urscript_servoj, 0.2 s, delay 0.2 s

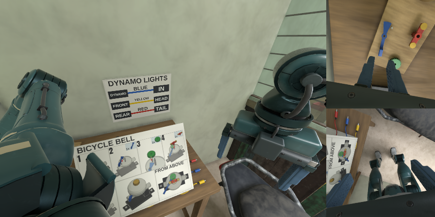R joints 106 15 -82 104 -72 98 -88, 352 6 337, 0 0 -100, 0 -100 0, 110. L joints 120 66 106 80 65 51 -80, -7 702 73, 0 -1 -100, 81 -59 0, 24. Torso joints 486. Base. Camera 100 56 588, 68 53 -51, 62 -79 0
servoj([1.8530, 0.2651, -1.4313, 1.8229, -1.2508, 1.7032, -1.5431]) # right
rq_move(0) # right
servoj([2.0971, 1.1451, 1.8450, 1.3877, 1.1317, 0.8975, -1.4010]) # left
rq_move(200) # left
set_torso([0.486])
set_base([0.000, 0.000, 0.0000])

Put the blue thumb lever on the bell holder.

servoj([1.8533, 0.2641, -1.4315, 1.8223, -1.2507, 1.7035, -1.5428]) # right
servoj([2.0707, 1.1869, 1.9200, 1.3341, 1.0946, 0.8562, -1.3588]) # left
set_base([0.000, 0.000, 0.0004])
